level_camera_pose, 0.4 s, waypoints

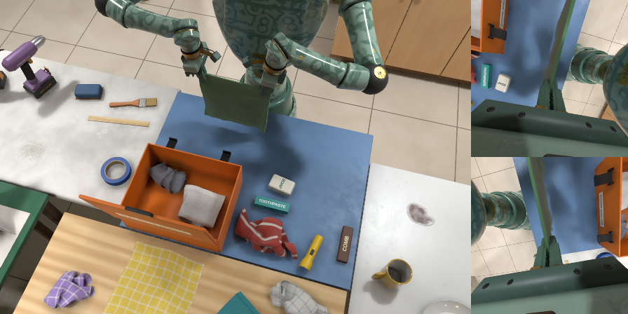R -128 1102 898, 18 98 -4, -25 1 -97, 3. L 73 1099 842, -18 98 4, 26 1 97, 3. Base. Camera 1368, -2 88 48, 100 2 0
R468775474518598496475501403003 L518775460482598504526501597003 B500500500

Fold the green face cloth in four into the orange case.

R467777469517598494475498403000 L517777455483598502526502597000
